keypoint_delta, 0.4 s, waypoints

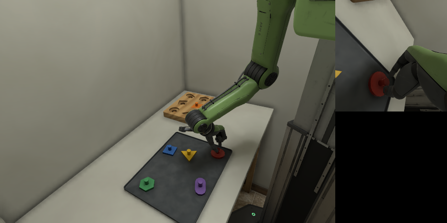R 169 583 630, 28 95 -16, 54 -2 84, 14, tips 15 26 124, 15 67 125, 6 44 74, -10 40 66. Base. Camera 632, -5 52 85, 100 9 0

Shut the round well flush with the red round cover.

R500515501502500503497501495t500500500i500499500m500500500r500500500 B500500500
